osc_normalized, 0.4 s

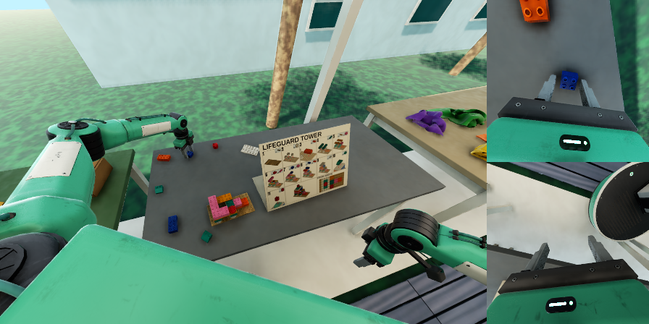R 362 -325 79, 0 -1 -100, -84 54 -1, 80. L 678 486 24, 0 -1 -100, 100 -6 0, 48. Base. Head 15 48. Camera 131 21 669, 64 17 -74, 26 -97 0

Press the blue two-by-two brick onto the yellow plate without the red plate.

[0.000, 0.000, 0.000, 0.000, 0.000, 0.000, -0.45, 0.000, -0.001, -0.015, 0.000, 0.000, 0.000, 0.12, 0.000, 0.000, 0.000, 0.000, 0.000]
